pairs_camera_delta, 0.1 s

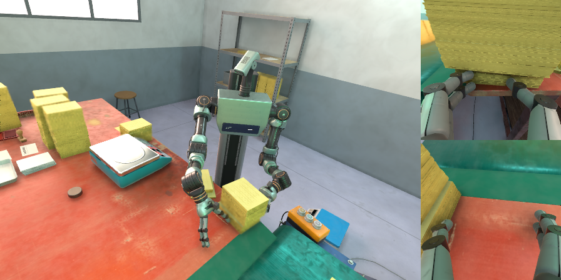R 30 377 935, 44 89 7, -60 35 -72, 126, tips 0 -77 144, 12 81 142, -12 82 142. L 200 317 1070, -76 46 -45, -64 -43 64, 55, tips 0 36 145, 12 -38 146, -12 -35 147. Camera 1591, 9 -86 -50

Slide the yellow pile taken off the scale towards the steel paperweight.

R: position x=-19 y=-2 z=+5 rotation rx=+0.5 ry=+3.2 rz=+2.0 thumb thumb_x=+0 thumb_y=-7 thumb_z=-4 index index_x=+0 index_y=+1 index_z=+0 middle middle_x=+0 middle_y=+0 middle_z=+0 | L: position x=-16 y=+4 z=-10 rotation rx=-0.3 ry=+3.3 rz=+1.9 grip=-1 thumb thumb_x=+0 thumb_y=+0 thumb_z=+0 index index_x=+0 index_y=+3 index_z=+1 middle middle_x=+0 middle_y=+0 middle_z=+0
